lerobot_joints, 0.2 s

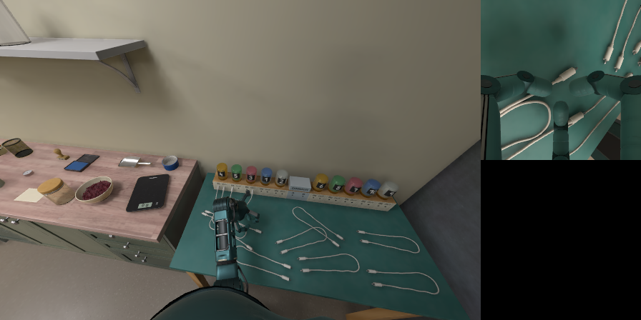R joints 16 13 95 -21 -79 156, 425 -225 49, -33 -49 -81, -94 15 30, 23, tips 0 -20 136, 17 10 137, -17 10 136. Torso joints 720. Base. Head -23 43. Camera 107 -32 801, 68 -28 -68, -39 -92 0
{"j1.pos": 15.9, "j2.pos": 12.9, "j3.pos": 95.0, "j4.pos": -21.3, "j5.pos": -78.8, "j6.pos": 155.6, "grip.pos": 15, "thumb_x.pos": 0.0, "thumb_y.pos": -19.5, "thumb_z.pos": 136.2, "index_x.pos": 16.7, "index_y.pos": 9.6, "index_z.pos": 136.7, "middle_x.pos": -17.3, "middle_y.pos": 10.0, "middle_z.pos": 136.2, "t1.pos": 720.0, "forward.pos": 0.0, "left.pos": 0.0, "turn_left.pos": 0.0, "pan.pos": -22.8, "tilt.pos": 42.9}

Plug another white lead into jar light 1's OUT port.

{"j1.pos": 15.4, "j2.pos": 13.7, "j3.pos": 92.9, "j4.pos": -25.0, "j5.pos": -80.0, "j6.pos": 163.0, "grip.pos": 16, "thumb_x.pos": 0.0, "thumb_y.pos": -19.5, "thumb_z.pos": 136.2, "index_x.pos": 17.1, "index_y.pos": 9.4, "index_z.pos": 136.7, "middle_x.pos": -16.9, "middle_y.pos": 10.4, "middle_z.pos": 136.2, "t1.pos": 720.0, "forward.pos": -0.1, "left.pos": 0.0, "turn_left.pos": 0.0, "pan.pos": -22.8, "tilt.pos": 42.9}
